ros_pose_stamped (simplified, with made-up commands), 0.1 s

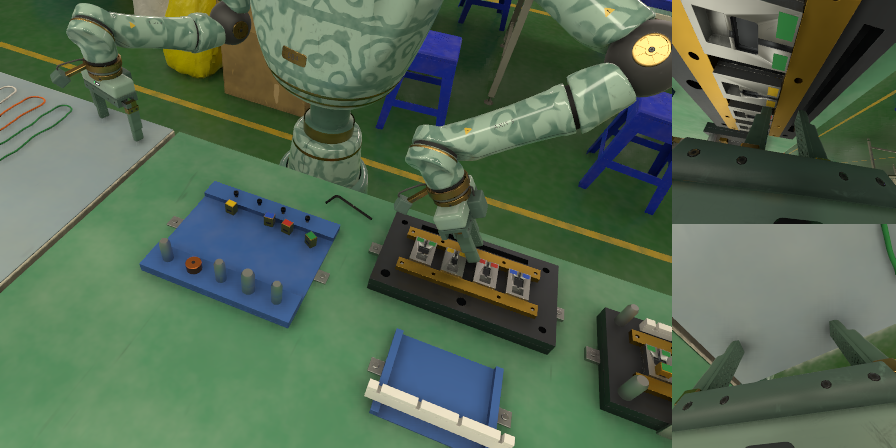R 359 -310 13, 0 0 -100, 0 -100 0, 110. L 187 463 51, -16 55 -82, -96 -28 0, 30. Base. Camera 794 529 644, -59 -35 -73, -60 80 11
right_pose: {position: {x: 0.3588, y: -0.3103, z: 0.0134}, orientation: {x: -1.000, y: 0.000, z: 0.000, w: 0.000}}
right_gripper: {position: 0.1100}
left_pose: {position: {x: 0.1875, y: 0.4627, z: 0.0508}, orientation: {x: -0.762, y: 0.573, z: 0.241, w: 0.180}}
left_gripper: {position: 0.0304}
base: {forward: 0.0000, left: 0.0000, turn_left: 0.000}

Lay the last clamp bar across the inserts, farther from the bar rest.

right_pose: {position: {x: 0.3590, y: -0.3101, z: 0.0135}, orientation: {x: -1.000, y: 0.000, z: 0.000, w: 0.000}}
left_pose: {position: {x: 0.1876, y: 0.4622, z: 0.0526}, orientation: {x: -0.762, y: 0.574, z: 0.240, w: 0.178}}
left_gripper: {position: 0.0364}
base: {forward: 0.0001, left: -0.0001, turn_left: 0.000}
